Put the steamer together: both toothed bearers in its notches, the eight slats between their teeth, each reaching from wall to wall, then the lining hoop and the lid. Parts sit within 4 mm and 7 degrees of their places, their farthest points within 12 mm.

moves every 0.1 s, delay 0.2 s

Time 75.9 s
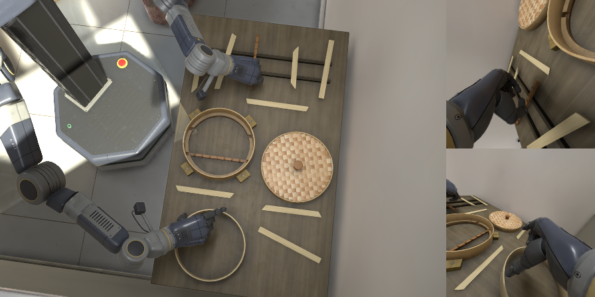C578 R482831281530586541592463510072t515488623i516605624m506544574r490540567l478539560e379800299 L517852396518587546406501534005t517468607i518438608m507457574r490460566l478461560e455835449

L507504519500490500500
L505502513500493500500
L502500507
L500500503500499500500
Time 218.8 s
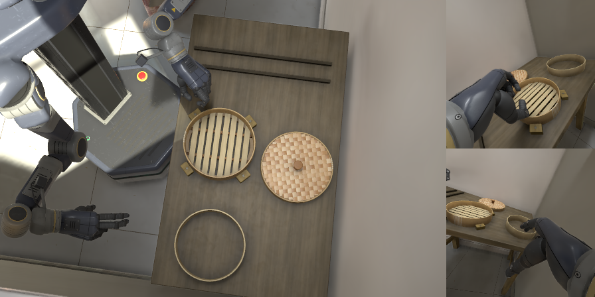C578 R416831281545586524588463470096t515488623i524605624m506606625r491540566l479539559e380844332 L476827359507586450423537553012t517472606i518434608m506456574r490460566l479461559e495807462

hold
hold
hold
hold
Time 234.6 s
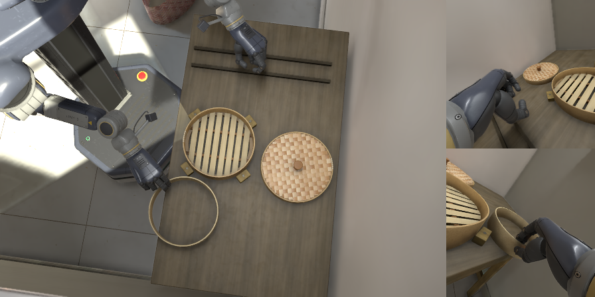C578 R451855305530587460552450431001t516537624i524553625m509552625r490540559l479540554e347839368 L516831386508586450423537552012t517472606i518434608m506456574r490460566l479461559e473770496

R498481500r500501499l500501499
R499476500
R499478500
R499484500r499501499l500501499
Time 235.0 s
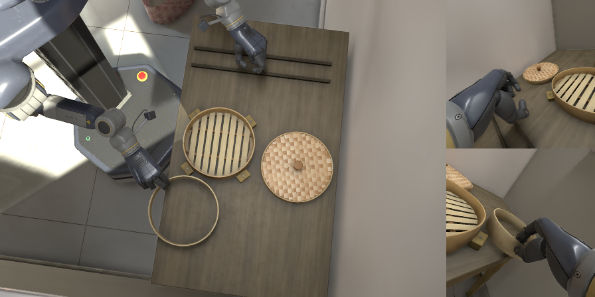C578 R450848305530587460552450431001t516537624i524554625m509553625r490541557l478541552e349840366 L516831386508586450423537552012t517472606i518434608m506456574r490460566l479461559e473770496

R499491500
hold
R498498500499500499500
Ri498490496m496487493r500501500
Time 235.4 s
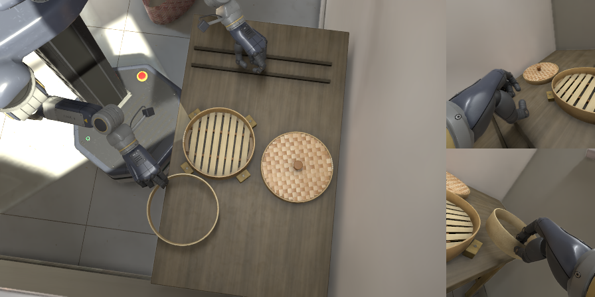C578 R451843305530587460552450431001t516537624i524554625m509553625r490542556l478542551e351841364 L516831386508586450423537552012t517472606i518434608m506456574r490460566l479461559e473770496

hold
R499497500499499499500
R499492501499498499500
R500485503499497499500
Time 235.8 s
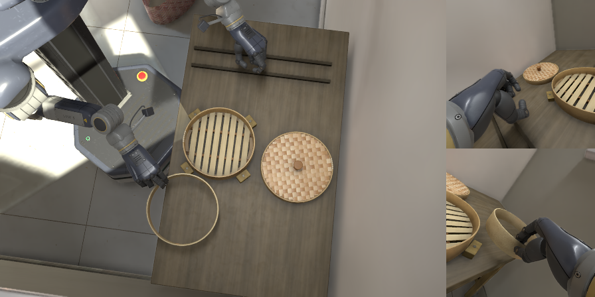C578 R450842305530586460552450431001t516537624i524554625m508553625r490543556l478542551e350840364 L516831386508586450423537552012t517472606i518434608m506456574r490460566l479461559e473770496

R502478507499495499500
R504471513498493498500
R506464518498491498500
R508461523498490498500
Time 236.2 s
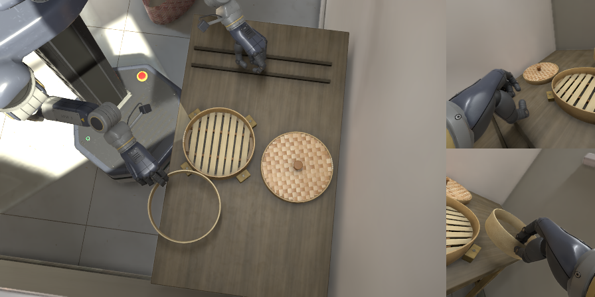C578 R452835308533586461556448435001t516537624i525554625m508553626r490543556l478542551e352842362 L516831386508586450423537552012t517472606i518434608m506456574r490460566l479461559e473770496

R510461528497489498500i497491496m497486491
R512466531497488498500
R513475533498488497500
R514487535498489497500t505521491m503488493
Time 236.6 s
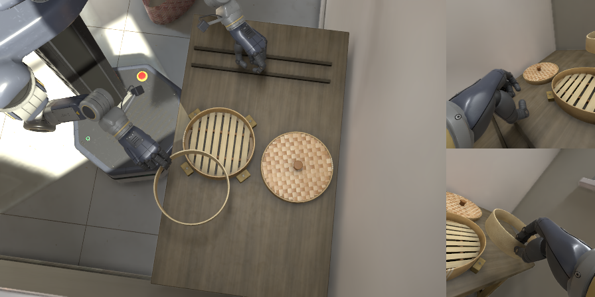C578 R456819319542583464564445447001t514537623i524554625m504553626r490543556l478542551e363845351 L516831386508586450423537552012t517472606i518434608m506456574r490460566l479461559e473770496

R514499536498489497500i498489495m504491495
R514510535498489497500
R513521533499490497500t501520492m500489494
R511528527499492498500
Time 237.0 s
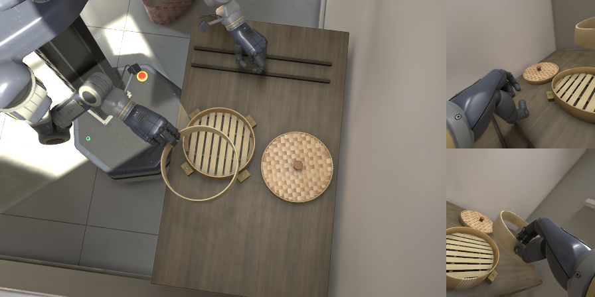C578 R464816336551581470571441461001t517538623i524555625m506553625r490543556l478542551e365846348 L516831386508586450423537552012t517472606i518434608m506456574r490460566l479461559e473770496

R507530520499494498500t501519493i497489496m500486492
R504529513
R501525506499498499500
R500519502
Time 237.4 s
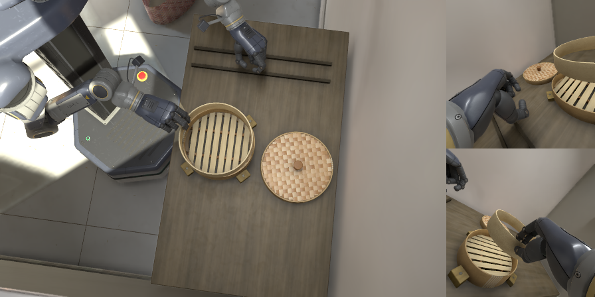C578 R468828346555580474573439468001t515538623i524555625m506553626r490543556l478542551e353843353 L516831386508586450423537552012t517472606i518434608m506456574r490460566l479461559e473770496

R499512500500500499500
R498506500
R498502499
hold
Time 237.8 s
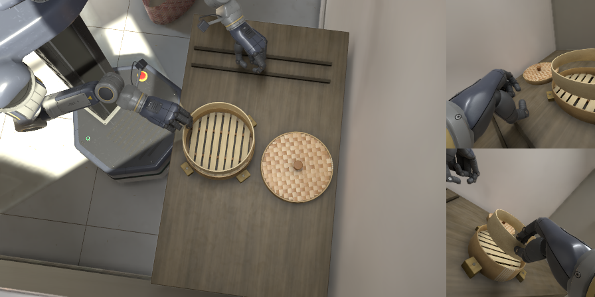C578 R468836347555579474573439469001t516537623i524555625m507553626r490543556l478542551e349842356 L516831386508586450423537552012t517472606i518434608m506456574r490460566l479461559e473770496

hold
hold
hold
hold
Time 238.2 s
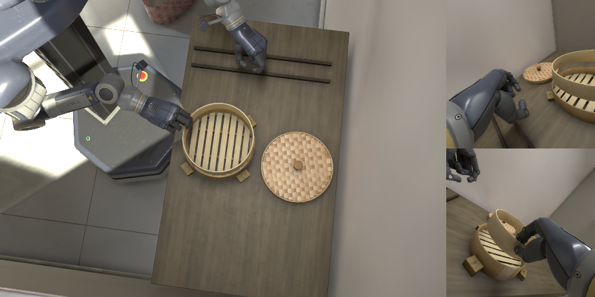C578 R468836347555579474573439469001t516537624i524555625m507553626r490543556l478542551e349841356 L516831386508586450423537552012t517472606i518434608m506456574r490460566l479461559e473770496

R499498500
hold
hold
hold
R498500500 L499499492
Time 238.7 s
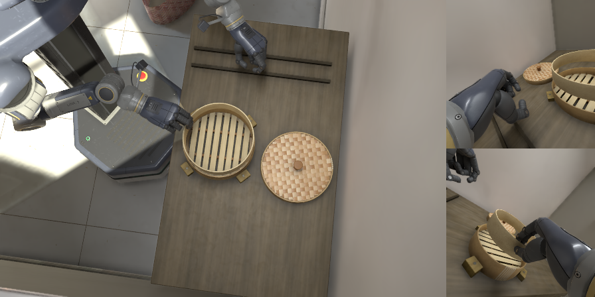C578 R469835347555579474573439469001t516537624i524555625m507553626r490543556l478542551e349842356 L516831386508586450423537552012t517472606i518434608m506456574r490460566l479461559e473770496

R498501500 L500499482
R499503499499499499500t501519492m498486491 L502498467
R499504499 L504498455
R499505499499499499500 L504498449
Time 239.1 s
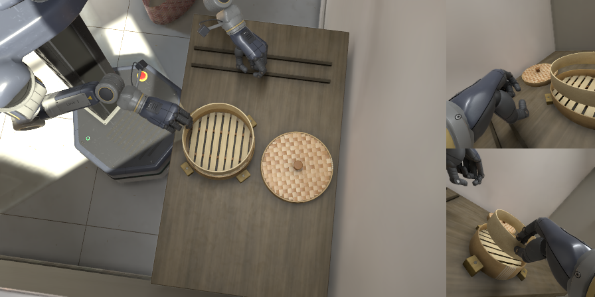C578 R468836347556579474573439470001t515537623i524555625m506553626r490543556l478542551e348841356 L517831378508586449423537552012t517472606i518434608m506456574r490460566l479461559e482773491

R499505500499498499500m502487493 L504498447e545508450
R498505500499498499500 L504498446
R498505500499499499500t502520492m503489494 L503497445
R498505501498499499500 L503497446
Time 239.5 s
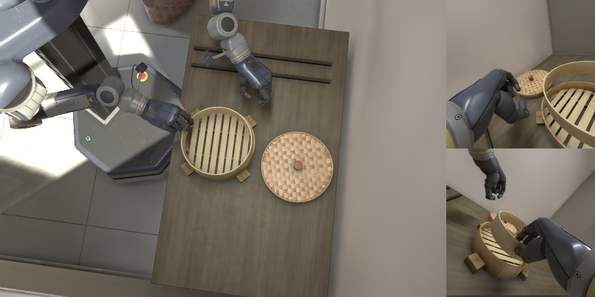C578 R469839346557578475573438472001t514537623i523554625m501552625r490543556l478542551e346840357 L520830352507586450423537552012t517472606i518434608m506456574r490460566l479461559e502777470

R498505500 L504497447e521503445
R499504500 L504498448e516500446
R499503500 L503499452e510503451
R498503500 L501502464e505505464
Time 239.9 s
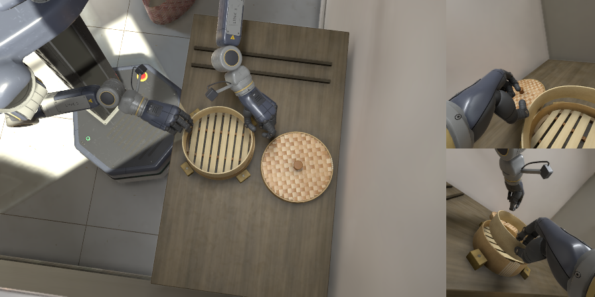C578 R469842347557578474573438473001t514537623i523554625m502552625r490543556l478542551e345840358 L522830328507586450423537552012t517472606i518434608m506456574r490460566l479461559e512778446

R497502501t501520492m503488492 L499506478
R497501502 L498509490
R497500502 L497511498
R497500501500499500500 L498511502
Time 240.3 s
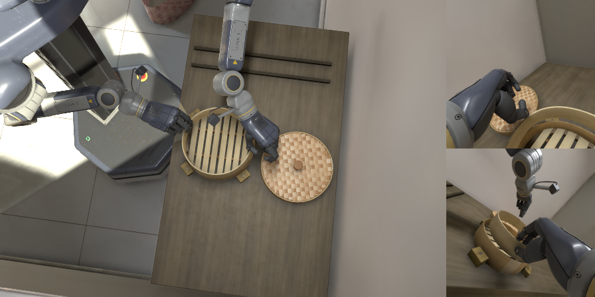C578 R468843347557578474573438473001t514537623i523554625m504552625r490543556l478542551e343839359 L522833319508586450423537552012t517472606i518434608m506456574r490460566l479461559e513781435

L499509502
R499500501501500501500 L499508500
R499500500501500502500 L499507500
R499500500t502519493m501485491 L499506500
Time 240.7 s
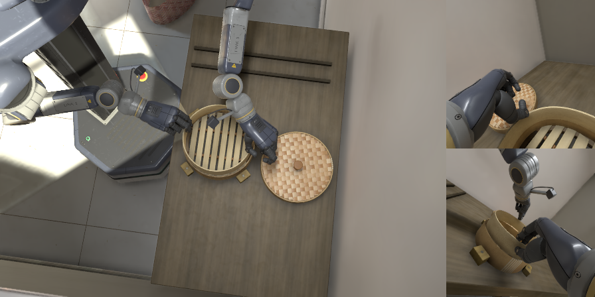C578 R468844347555579475575439473001t514537623i524554625m504553625r490543556l478542551e343839359 L522837320508586450423537552012t517472606i518434608m506456574r490460566l479461559e512786435

R499500500500500501500 L500505500e500501498
L500503500
R499500500500500501500 L500502500
hold
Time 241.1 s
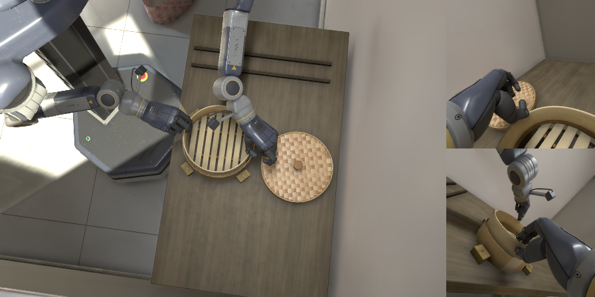C578 R468844347554581476576441473002t513537623i523554625m503553625r490543556l478542551e344840358 L522839320508586450423537552011t518472606i518434608m506456574r490460566l479461559e512787434

Lt499500500
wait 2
R500501500501501501500t502520492i498488495m502484490 L499500500
R500502500502501504500 L499502500
R501503500504501508500 L499504500
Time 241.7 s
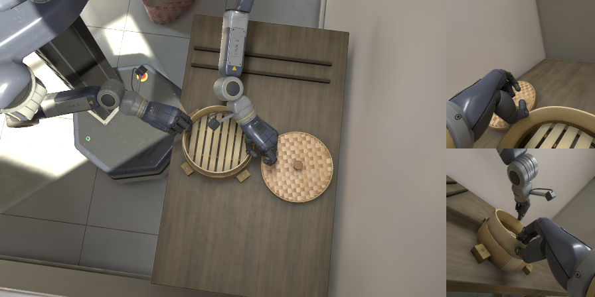C578 R468844347552582476577443472001t514537623i524554625m503553625r490543556l478542551e346840358 L523840320508586450423537552011t517472606i518434608m506456574r490460566l479461559e512787434

R501503499505501510500 L499505500
R501503499505500512500 L499505500
R501503500505500513500 L499505500
R501503500505500513500 L499504500
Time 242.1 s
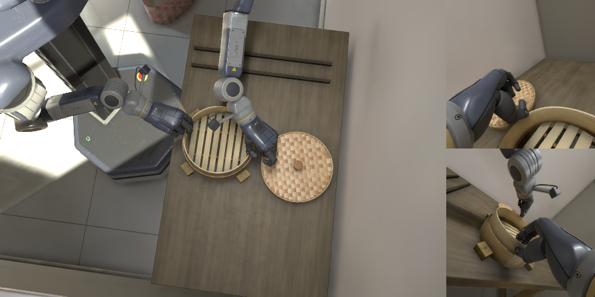C578 R468846347539590482584457468000t514537623i524553625m504552625r490543556l478542551e355844353 L523842320508586450423537552011t517472606i518434608m506456574r490460566l479461559e511789434

R501503499504500512500 L499504500
R500503500503500508500 L499506500
R499503500501501504500 L498508500
R498503500 L498508500
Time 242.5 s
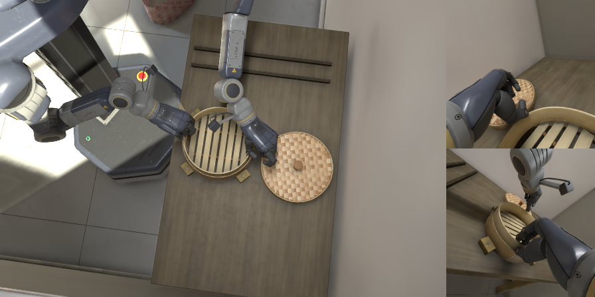C578 R469848347523597488590474466000t514537623i524552625m504552624r490543556l478542551e367846347 L523845319508586450423537552011t517472606i518434608m506456574r490460566l479461559e511791434

R498504500500500500500 L498507500t500500501
L499508500t500501501
hold
R499503500 L499503499t499503501e500501499
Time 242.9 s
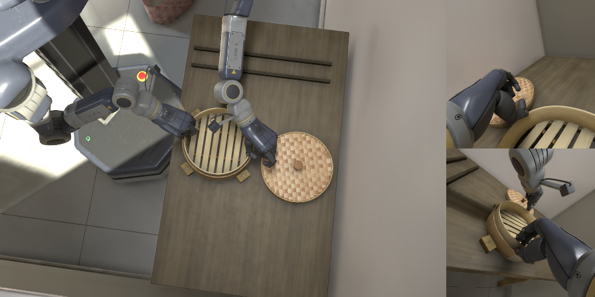C578 R468848347522597488590475465000t514537623i524553625m504552624r490543556l478542551e368846347 L522846320507586450423537552009t518470606i518434608m506456574r490460566l479461559e510793434

R499501500 L499498499e501498499
R498499500 L499494499t498504501e501497500
R498498500500500500500t501516495i497493497m501489494 L498492500
Rt500506498i499498499m501496498 L498493500t500501500
